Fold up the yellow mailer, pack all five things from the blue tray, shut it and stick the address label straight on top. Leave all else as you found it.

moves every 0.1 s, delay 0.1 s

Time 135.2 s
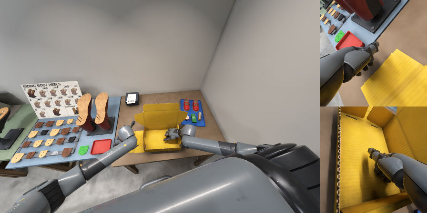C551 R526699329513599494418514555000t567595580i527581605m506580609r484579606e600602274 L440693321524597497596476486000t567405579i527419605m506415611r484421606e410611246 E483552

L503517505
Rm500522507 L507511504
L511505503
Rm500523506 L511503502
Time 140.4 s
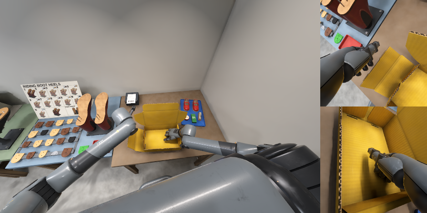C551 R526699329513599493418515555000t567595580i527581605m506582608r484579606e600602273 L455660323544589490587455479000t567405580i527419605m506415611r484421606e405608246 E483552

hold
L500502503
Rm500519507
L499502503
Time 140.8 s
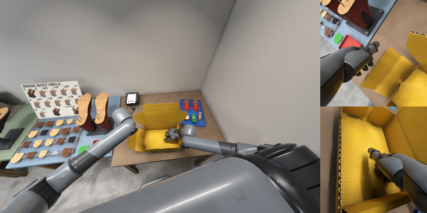C551 R526699329513599493418515555000t567595580i527581605m506582608r484579606e600602273 L455660323544589490587455479000t567405580i527419605m506415611r484421606e406608246 E483552

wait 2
Lt501501501i500499502
Lt509517512i500495510m500497503r500499501
Lt507549531i501484518m500493507r500493507
Lt482577541i502477515m500487510r499483513
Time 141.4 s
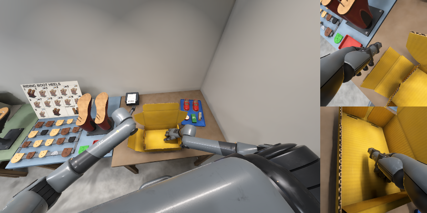C551 R526699329513599493418515555000t567595580i527581605m506582608r484579606e600602273 L455660323544589490587455479000t576423593i528411617m506412615r484419608e406608246 E483552

Lt449586531i501482507m500482510r498477513
Lt448561513i501494501m500487506r498481507
Lt467532500i500499500m500493502
Lt488514496m500498500
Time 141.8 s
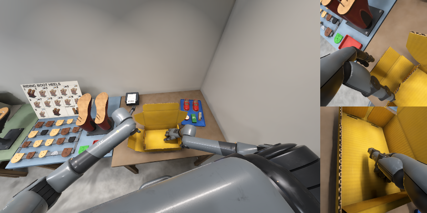C551 R526699329513599493418515555000t567595580i527581605m506582608r484579606e600602273 L455660323544589490587455479096t525507624i529394624m506394624r482394621e406608246 E483552

Lt492506498
hold
hold
hold
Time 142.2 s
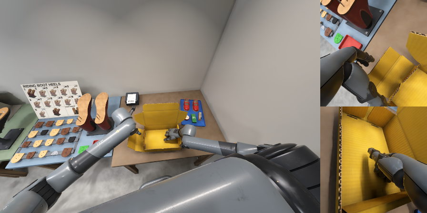C551 R526699329513599493418515555000t567595580i527581605m506582608r484579606e600602273 L455660323544589490587455479096t518513622i529394624m506393624r482393621e406608246 E483552

L482509501505499499500t499497501i500503501m500504500r500504500
L465517498511498498500t500492502i499509501m500510500r501509500
Rm500518507 L458520496513497498500t500489502i499512501m500513501r501512500
L457520496514497498500t500490501i499511500m500513501r501512500e479492460
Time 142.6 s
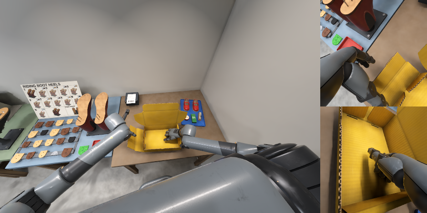C551 R526699329513599493418515555000t567595580i527581605m506582608r484579606e600602273 L443665322546589502586456475086t517505624i528404625m506403624r483402621e399607235 E483552

L458521497514497497500t500489500i499510500m500512500r501512500e482490460
L463522497513497497500t500490500i499510500m500511500r501512500e489492465
L479533498508498498500t500490500i499510500m500506500r501510500e500501479
L500543499502499498500t500491500i500503500m500505500r500505500e511511495
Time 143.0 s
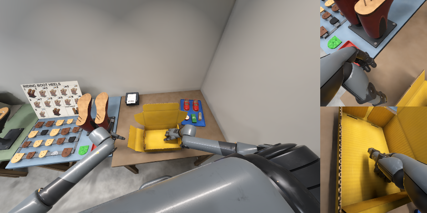C551 R526699329513599493418515555000t567595580i527581605m506582608r484579606e600602274 L429675320549585519585457471060t517493624i527417625m506416625r484417621e395604222 E483552

L524533501500499497500t500498500i500503500m500504500r500503500e518516504
L542515503500498496500t500498500e521516506
L545502504500498496500t500501500i500501500m500501500
L540496503501499497500t500496499i500502499m500501499
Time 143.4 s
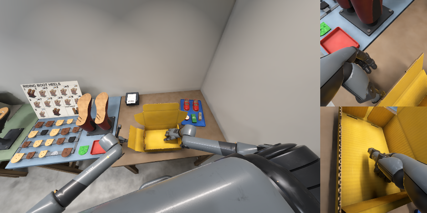C551 R526699329513599493418515555000t567595580i527581605m506582608r484579606e600602273 L442684320553582520584453472053t517489624i527419625m506420625r484420621e401609223 E483552

L534493503501499497500t500491499i500505499m500503499
Rm500519507 L532491503501499497500t500490499i500506499
L531490503501499498500t500502500i500499500m500499500e511507505
L531491503501499499500t500507501e511507506
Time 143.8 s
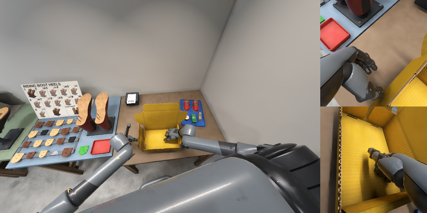C551 R526699329513599493418515555000t567595580i527581605m506582608r484579606e600602273 L459679320556580523582450472040t517479623i526424624m506422624r484420621e409614225 E483552

L529495504501499499500t500509501e514507506
L527500503502499500500t499507500e516507505
L524506502503499503500t500506500e516507505
L521511502504499507500t500506500
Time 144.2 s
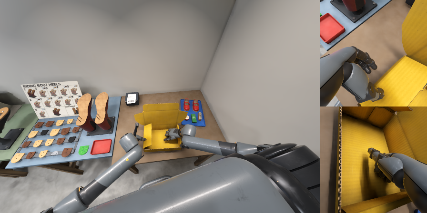C551 R526699329513599493418515555000t567595580i527581605m506582608r484579606e600602273 L469677321555579526583451472049t517485624i527421624m506420624r484420621e413617226 E483552

L516514502506499512500t500505500
L512514502507499517500t499503500
L507515501507500519500t499501500
L503514501507500519500t499499500
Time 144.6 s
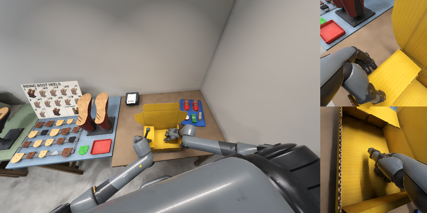C551 R526699329513599493418515555000t567595580i527581605m506582608r484579606e600602273 L475682321536586536592475469055t517491624i527420624m506420624r484420621e423620230 E483552

L501511501504500512500t499496500i500502500r500505500
Lt500491500i500504500m500501500r501506500
Lt500492500
Li500505500m500502500
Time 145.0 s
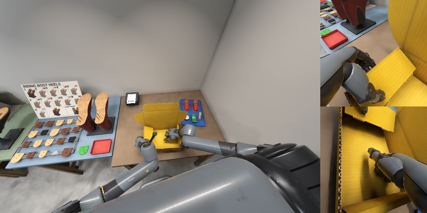C551 R526699329513599493418515555000t567595580i527581605m506582608r484579606e600602274 L475684321527588539594486468051t517488624i527421624m506421624r485425621e426621231 E483552

Li500506500m500502500r500502500
Lt500495500i500505500m500502500
L498504502500500502500t500494499i500506499r500502500
L498508501501500506500m500501500
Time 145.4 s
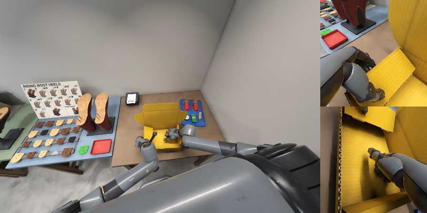C551 R526699329513599493418515555000t567595580i527581605m506582608r484579606e600602274 L475684321526588540594486468048t517487624i526421625m506423624r485427621e426621231 E483552

L498512501502500508500i499506499m500502500r500502500
L498514500501498505500t499495500i500506500
L497514499500497502500m500502500r500502500
L496514498499497501500t499496500i500506500m500502500r500502500e503501502
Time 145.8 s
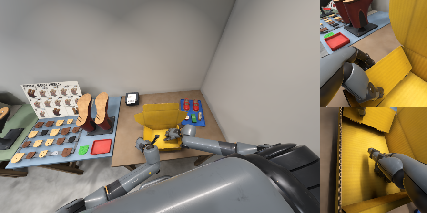C551 R526699329513599493418515555000t567595580i527581605m506582608r484579606e600602274 L475688320518589543595495471040t518481623i526426624m506425624r485429621e429622232 E483552

L496512498499496500500t499495499i500507499m500503500r500502500
L496509499499496500500t499493499i500507499m500503500r500502500
L497508499499497500500t499492499i500506499m500503500r500502500
L497506500499497500500t499493499i500506499m500503499r500503500
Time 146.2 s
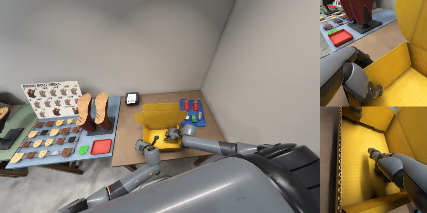C551 R526699329513599493418515555000t567595580i527581605m506582608r484579606e600602273 L473691319516589543597495476031t518477623i526431624m506428624r485431621e430622232 E483552

L497504500500496500500t499493499i500506499m500504499r500503500
L497502499500496500500t499493499i500506499m500504500r500503500
Rm500520507 L497501499499496500500t499492498i500506499m500504500r500503500
L496501499499496501500t499490498i500506499m500504500
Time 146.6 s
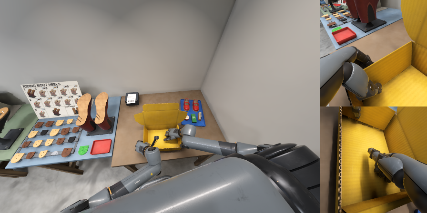C551 R526699329513599493418515555000t567595580i527581605m506582608r484579606e600602273 L473692318514589544598494481022t518472622i525435623m506432624r486435621e432622231 E483552

R501514498 L495500499500496501500t499489498i500507499m500504500r500503500
L496499499500496500500t499487497i500507499m500504500
L495499499499496500500t499485496i500507498m500504499r500503500
L495499499499497500500t499483495i499509498m500504499r500503500
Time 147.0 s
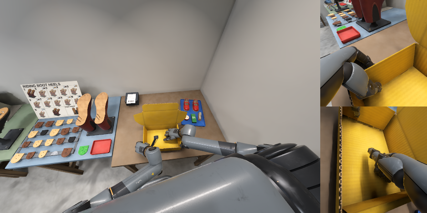C551 R525699329513599493417514555000t567595580i527581605m506582608r484579606e600602273 L472692317511589545599494487016t518471623i525439624m506437623r486438621e433623231 E483552

L495499500500497500500t499482494i499509497m500504499r500503500
L496499500t500481494i499510497r500503500
Rm500518507 L497499501t500480494i499511497m500503500
Lt501479493i499512496m500503499r500502500
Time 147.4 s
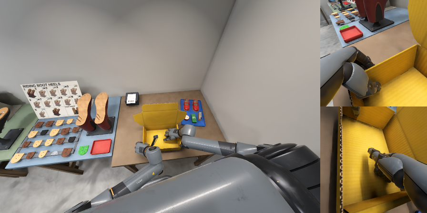C551 R525699328513599493417514554000t567595580i527581605m506583608r484579606e600602273 L471691316510589545599494490012t516469623i525440624m506441623r486442621e434623230 E483552

L497500501t501477492i499513496m500504499r500502500
R504514498m500517507 Lt502476491i499514495m500505498r500503500
Lt502475491i499515495
Lt502474490i499515494m500505498r500502500
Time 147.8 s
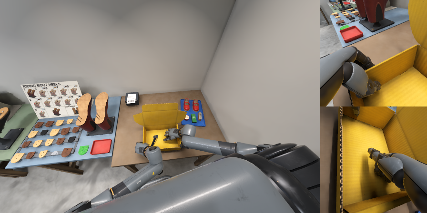C551 R525699328513599493417514554000t567595580i527581605m506583608r484579606e600602273 L471691316509589545599494490010t516468623i525441624m506443623r487445621e434623230 E483552

Rm500517508 Lt502472489i499516494m500505498
Rm500516508 Lm500506498
Lt503471488i499517493r500505498
hold
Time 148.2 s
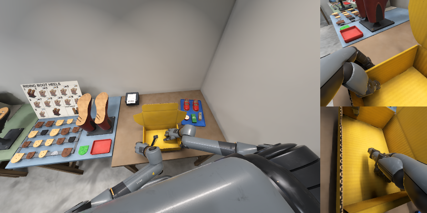C551 R525699328513599493417514554000t567595580i527581605m506583608r484579606e600602273 L471691316509589545599494491007t516467623i524442624m506444623r487446621e434623230 E483552

Lt504469486i499519492m500507497
hold
L499499501499500498500t505467485m500507497
L498499501499500494500
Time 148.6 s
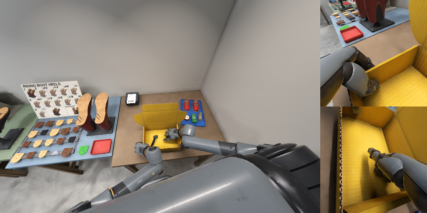C551 R525699328513599493417514554000t567595580i527581605m506583608r484579606e600602273 L471691316510589545599493491006t515466623i524443624m506445622r487447620e434623230 E483552

L498500501499501492500t506466483i498519491m500507497r500504499
L497500501498501491500t506465483i498519491m500508497
L497499501498500490500t506464482i498520491r500504498
L497499501499500490500e488498494
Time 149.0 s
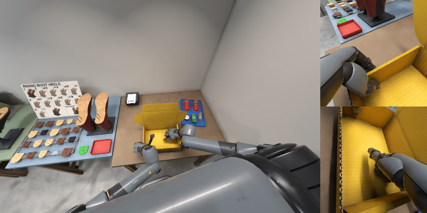C551 R525699328513599493417514554000t567595580i527581605m506583608r484579606e600602273 L471692316521587544598481491005t515467623i524445623m506445623r487447621e431623227 E483552

L498499501499500492500t507462481i498518492r500505498
L499500501
Rm500516508
hold
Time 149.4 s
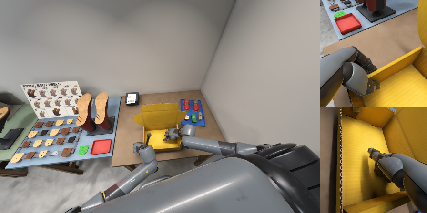C551 R525699329513599494417514554000t567595580i527581605m506583608r484579606e600602273 L470692316525586544597476492006t515467623i524445624m506445623r487447621e429622227 E483552

hold
L498501501499501494500
L497500501499501490500
Rm500516507 L497500500498501488500
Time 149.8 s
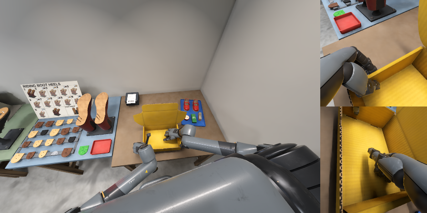C551 R525699329513599494417514554000t567595580i527581605m506583609r484579606e600602273 L470692316528586543596473491006t515467623i524445624m506445623r487447621e428622226 E483552

L496500501498501488500t509462481m500509496
L496501501499501491500
L496501500
R504514498 L496501500
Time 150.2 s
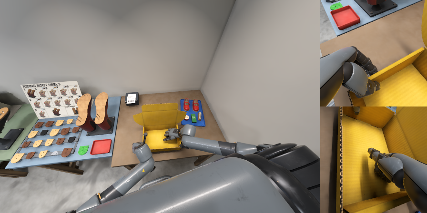C551 R525699328512599494417514554000t567595580i527581605m506583609r484579606e600602273 L470692316534584543594466492008t515468623i524445624m506444623r487445621e426622224 E483552

hold
hold
L497500500499501498500t509461481i499517492r500506497
L498500500500501502500
L500500500500501505500
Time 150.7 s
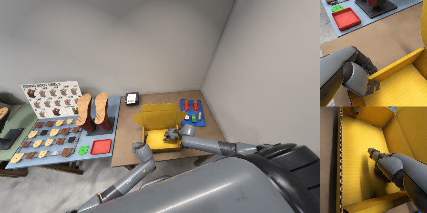C551 R525699328513599493417514554000t567595580i527581605m506583609r484579606e600602273 L470692316531585543595470492006t515468623i524445623m506444623r487446621e427622224 E483552

R504510498495500496500m500515507 L501500500500501506500
R501487499495497496500 L501500500500501507500e503500506
R496462501496493496500m500514507 L502500500500501508500
R482445507498485498500m500501501 L503500500501501509500t508466484i499516493r500503499
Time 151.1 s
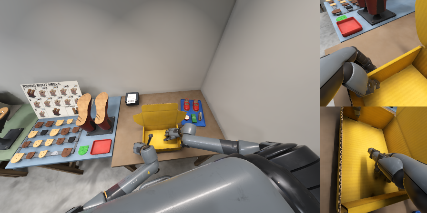C552 R525692327515598492415517549000t567595580i527581605m506597616r484579606e603597276 L470691315518588544598484491004t516465623i524445624m506445623r487447620e431622226 E483552

R470442510499477498500m500490496 L503500500501501509500t508466483i499517492
R460461513504474498500m500489495 L502501500t508465482i498519491m500510495r500504499
R453482517510474499500m500492496 L501501501500500502500t507471487i499516493m500508496r500503499
R445494514513476499500 Lt506474489i499515494m500507496
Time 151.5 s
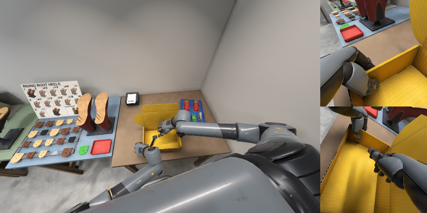C552 R509675334518598506403517517000t567595580i527581605m506586611r484579606e598592291 L471692315510589545599493491004t517464623i524443624m506445623r487447621e434623229 E483552

R441499509513479500500 Lt507471487i499517493m500508496r500503499
R438503503508488500500 Lt506476490i499514494m500507496
R442506498503496500500
R462505497 Lt506474489i499515494
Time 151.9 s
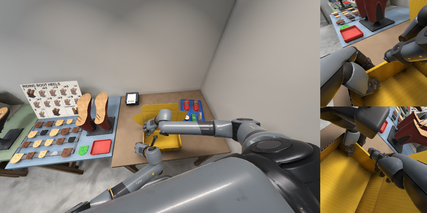C552 R483676336517596521401517499000t567595580i527581605m506585611r484579606e579601299 L471692315510589545599494491004t517465623i524443624m506445623r487447621e434623229 E483552

Lt506470486i499517492m500508495
Lt507467484i498519492m500509495r500504498
R502500499 Lt507466483i498520491m500510495
R501501499 Lt507468485i499517493m500509495
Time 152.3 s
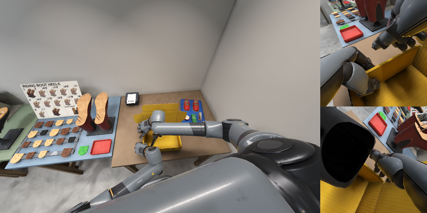C552 R479676336516596521401517499000t567595580i527581605m506585611r484579606e576603299 L471692315510589545599494491004t517464623i524443624m506445623r487448621e434623229 E483552

R500504500 Lt506475489i499513494m500507496r500502499
R500507501 Lt505482493i500509496m500505497r500501500
R500509500 Lt504488496i500507497m500503498r499500500
R501510500 Li500507498
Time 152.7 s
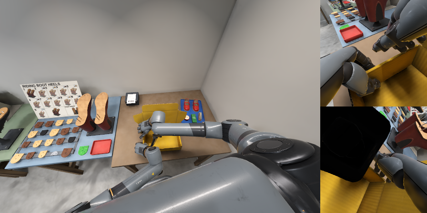C552 R480679336516596521401517499000t567595580i527581605m506585611r484579606e576603299 L471692315510589545599494490005t517465623i524443624m506445623r487447621e434623229 E483552

R502509500 L500501500i500508497r500501500
R503509500 L500502500t503493498i500506498m500502499r500501500
R504510500 L500503500
R505512500m500502503 L500503500m500501500
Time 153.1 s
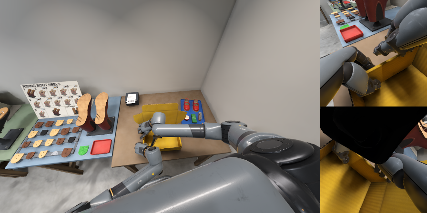C551 R479680336514596522401515499000t567595580i527581605m506583608r484579606e576604298 L471692315510589545599494491005t518465623i524443624m506445623r487447621e434623229 E483552

R506512500 L500504501t501492498m500502500
R506512500m500503505 L500504501t501491497i500506498
Lt500490497m500502499
Rm500503505 Li500506498
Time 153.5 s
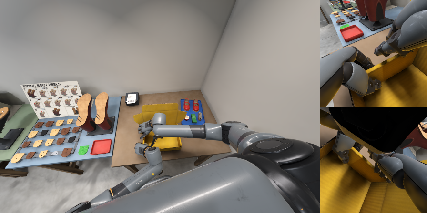C551 R479681336513597522401513499000t567595580i527580605m506583608r484579606e576604298 L471693315510589545599494491005t519466623i524443624m506445623r487447621e434623230 E483552

Rm500504506
Ri500501500
Rm500505506
Rm500506506
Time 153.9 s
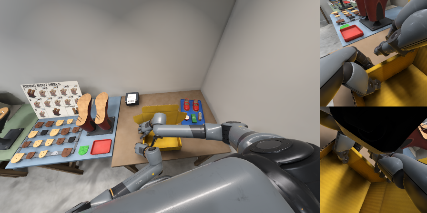C551 R479681336513597523401513499000t567595580i527581605m506583609r484579606e576604298 L471692316510589545599494491005t518466623i524443624m506445623r487447621e434623230 E483552

Lt500491497
R506513500m500507506 L500503501
R507515501498501496500 L500504501
R507516501m500508506 L500505501
R508517501 L500505501
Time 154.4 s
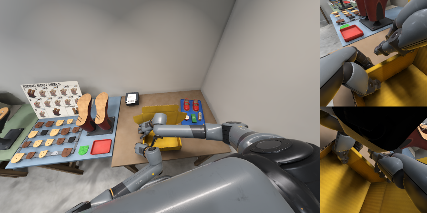C551 R479681337511597522401512499000t567595580i527581605m506583610r484579606e576604298 L471693316510589545599494491005t518466623i524443624m506445623r487447621e434623230 E483552

L500506501
R508517501m500509506
L500505501
R506516500 Lt499491498
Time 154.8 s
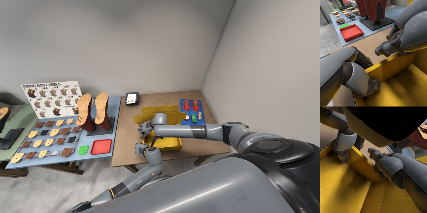C551 R480682337511597523401511499000t567595580i527581605m506584611r484579606e577604298 L471693316510589545599494491005t519466623i524443624m506445623r487447621e434623230 E483552

hold
Rm500509505
hold
Lt499496499i500503499m500501500
R506517501 L500504502t500500499i500501500m500501500
R506518501 Lt500501500i500499500m500499500r500499500
Rm500509506 L500503502t500502500i500498500m500498500r500498500
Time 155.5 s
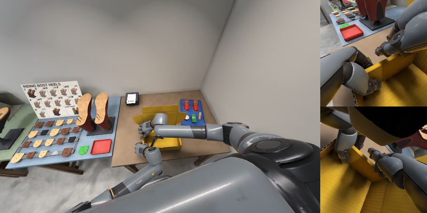C551 R480682337510597523401511500000t567595580i527581605m506584610r484579606e577605298 L471693316510589545599494491007t518467623i524442624m506445623r487447621e434623230 E483552

R507518500 Lt500502500i500498500m500497500r500497500
Lt500503500i500497500m500497500r500496500
Lt499506500i501492500m500492501r499489500
Lm500491501r499488500
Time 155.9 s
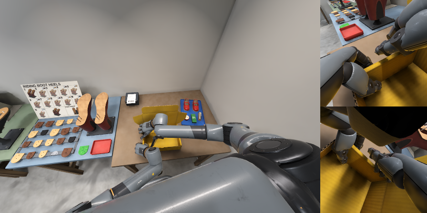C551 R480682337510597523401510499000t567595580i527581605m506585610r484579606e577605297 L471694316510589545599494491012t518469623i525440624m506442623r487444621e434623230 E483552

Lt499504500m500493501r499490500
Lm500496501
R506516500m500509507
R502508500
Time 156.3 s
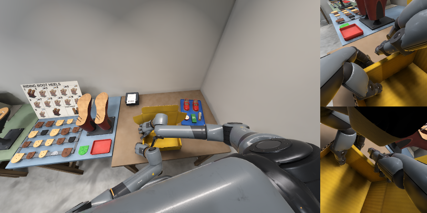C551 R480682337510597523401510500000t567595580i527581605m506585610r484579606e577604297 L471694316510589545599494491025t517474623i525433624m506433624r486432621e434623230 E483552

R499498500
R500491500
R507485501m500505502
R526484502m500497497
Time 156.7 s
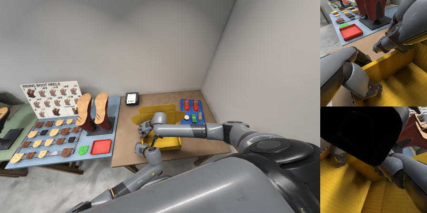C552 R480679335514597521401514500000t567595580i527581605m506592617r484579606e577603297 L471694315510589544599494491026t517474623i525433624m506432625r486432621e435623229 E483552

R547486503m500493495
R559482502m500493495
R559478499500502500500e548462490 Lr500498501
R538485495499512502500e533479482
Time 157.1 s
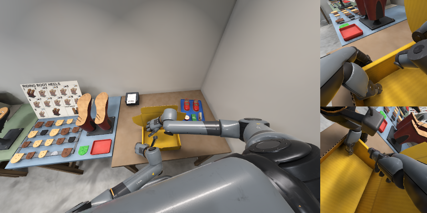C552 R501670336515596521401516500000t567595580i527581605m506586612r484579606e598590294 L471694315510589544599494491026t517474623i525433624m506432625r486432621e434623229 E483552

R515496491497523505500
R505501490497528506500
R505502489497528506500
R506501489497528507500 Lr500498501
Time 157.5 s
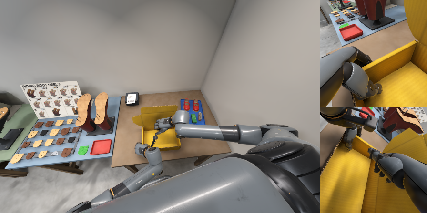C552 R509668332514598513406509532000t567595580i527581605m506585611r484579606e603594281 L471694315510589544599493491026t517474623i525433624m506432625r486433621e435623229 E483552

R506501490498528507500
R505502489498529506500
R505502489498529506500
R505502489498528506500
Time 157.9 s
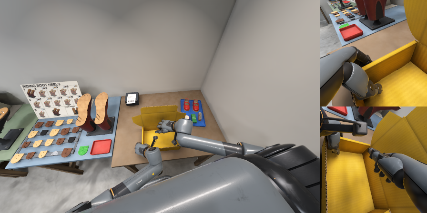C552 R511669328508600505424503565000t567595580i527581605m506585611r484579606e602601267 L471694315510589544599494491026t517474623i525433624m506432625r486432621e434623229 E483552

R505502490498526506500 Lr500498500
R503501494499516504500
hold
hold
